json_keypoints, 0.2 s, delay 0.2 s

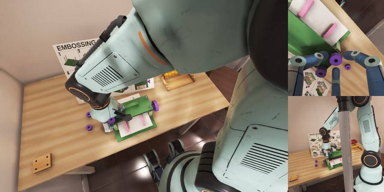R 260 238 138, 0 0 -100, -22 97 0, 37, tips 0 -27 147, 23 13 147, -23 13 147. Base. Head -22 60. Camera 39 185 642, 46 -19 -87, -37 -93 0
{"arm": {"points": [259.1, 237.2, 258.0, 266.0, 209.7, 138.0, 253.3, 265.4, 138.1], "thumb": [0.0, -26.7, 146.8], "index": [23.0, 13.1, 146.5], "middle": [-23.0, 13.1, 146.6]}, "base": [0.0, 0.0, 0.000], "head": [-0.383, 1.048]}

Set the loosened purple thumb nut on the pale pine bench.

{"arm": {"points": [259.5, 237.3, 257.8, 240.9, 216.1, 137.7, 278.3, 259.2, 137.9], "thumb": [0.0, -27.3, 146.8], "index": [23.8, 13.5, 146.5], "middle": [-23.8, 13.5, 146.6]}, "base": [-0.1, 0.0, 0.000], "head": [-0.382, 1.046]}
